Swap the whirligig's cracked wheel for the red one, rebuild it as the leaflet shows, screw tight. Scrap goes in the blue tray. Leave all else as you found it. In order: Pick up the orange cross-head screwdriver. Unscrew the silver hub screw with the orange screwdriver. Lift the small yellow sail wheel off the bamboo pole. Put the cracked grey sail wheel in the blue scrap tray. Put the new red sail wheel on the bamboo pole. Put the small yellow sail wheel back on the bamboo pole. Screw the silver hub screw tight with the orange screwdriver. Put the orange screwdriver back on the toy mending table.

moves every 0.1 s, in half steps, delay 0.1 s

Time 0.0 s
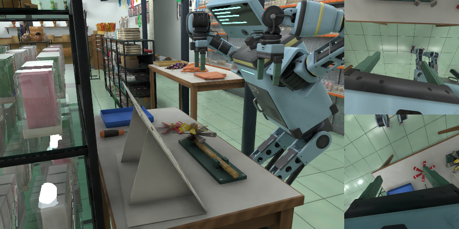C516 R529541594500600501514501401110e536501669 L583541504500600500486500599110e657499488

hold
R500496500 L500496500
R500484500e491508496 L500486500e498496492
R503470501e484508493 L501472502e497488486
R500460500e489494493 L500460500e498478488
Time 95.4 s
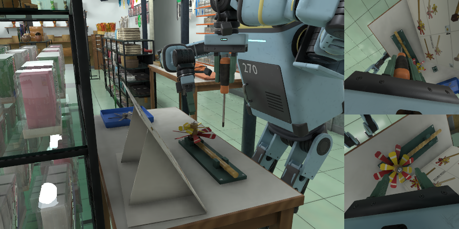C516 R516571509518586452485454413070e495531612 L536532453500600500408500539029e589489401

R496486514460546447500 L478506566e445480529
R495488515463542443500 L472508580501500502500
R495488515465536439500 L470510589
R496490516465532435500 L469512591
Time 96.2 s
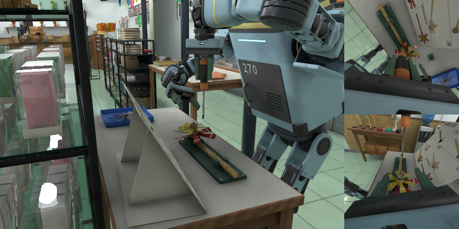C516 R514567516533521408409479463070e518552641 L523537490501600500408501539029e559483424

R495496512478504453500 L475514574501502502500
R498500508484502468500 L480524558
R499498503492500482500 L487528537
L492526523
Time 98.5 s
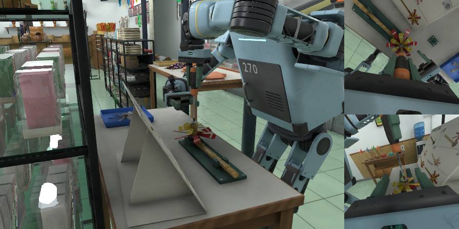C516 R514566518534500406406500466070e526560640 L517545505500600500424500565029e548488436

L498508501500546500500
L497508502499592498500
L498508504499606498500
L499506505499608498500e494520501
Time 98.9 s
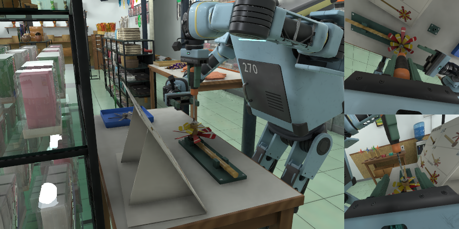C516 R514566518534500406406500466070e526560640 L517545505500600500468500595029e547491436

L500506504499610498500
L500506504499610498500e496516500
L500506504499608498500
L502506503499608498500
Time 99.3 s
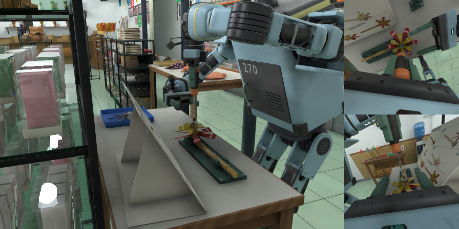C516 R514566518534500406406500466070e526560641 L517545506500600499548501588029e546494436

L502506503499610498500e497518499
L504506502501610497500
L504506502501608497500e499512498
L505506501499608498500
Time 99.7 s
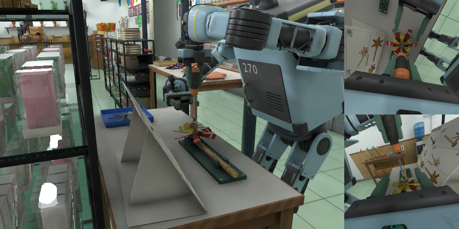C516 R513566518534500406406500466070e526560641 L518545506500600500597500524029e546496436

L505506501499610498500
L504506500499610498500
L503506498499608498500
L503506498501608497500e501510495
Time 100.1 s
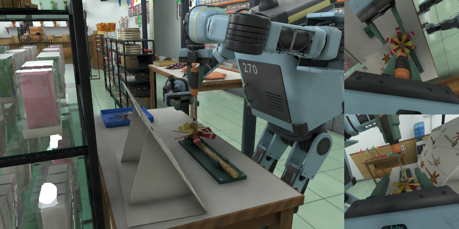C516 R513566518534500406406500466070e526560641 L519545506499600499584500445029e545500436

L501506497499608498500
L502506499499608498500
L501506497499610498500
L501506497499610498500
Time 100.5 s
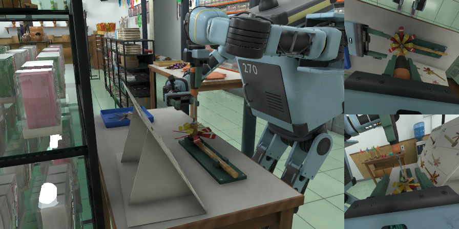C516 R513566518534500406406500466070e526560641 L519545505500600500517500401029e545502436

L501506497499608498500e502510496
L499504498499600498500
L499494498500558500500
L500486500500512500500
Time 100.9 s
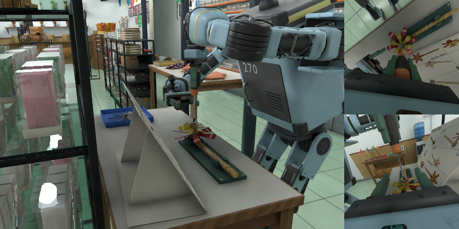C516 R513566518534500406406500466070e526560640 L519545505500600500453500412029e546503435

L500484500500488500500
L499492503503476501500
L501498502503442501500
L501500502500406500500e499486503
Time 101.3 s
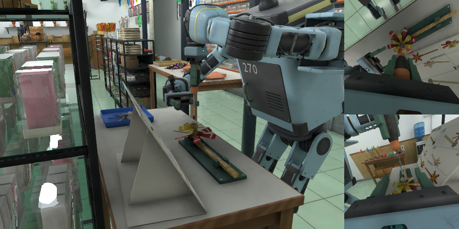C516 R513566518534500406406500466070e526560640 L519543505500600501476500403029e546502435

L499500503500392500500
R500500500 L499500505501390502500
L500500504503388501500e501484502
L499500503503388501500
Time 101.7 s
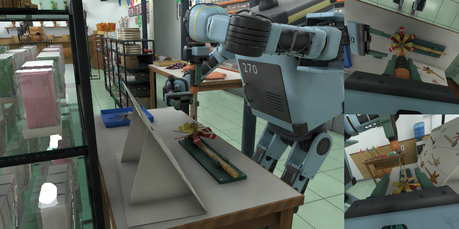C516 R513566518534500406406500466070e526560640 L519543506500600500556500417029e546498436

L497498502501390502500
L497500502501390502500e500484504
L497500502503388501500
L496500500503388501500
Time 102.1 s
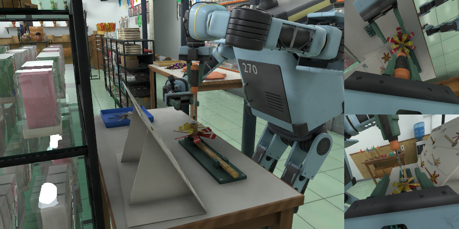C516 R513566518534500406406500466070e526560640 L518543506500600500599500488029e546495436

L496500498502388499500e503484501
L497500499501390502500
L497500499501390502500
L498500497503388501500e504482500
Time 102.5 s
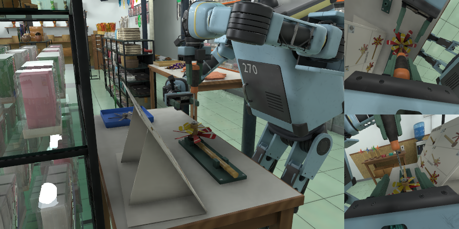C516 R513566518534500406406500466070e526560640 L517543506500600500574500567029e546493437

L497500495503388501500
L498498497501390502500
L498500497501388502500e505480501
L501500497503388501500
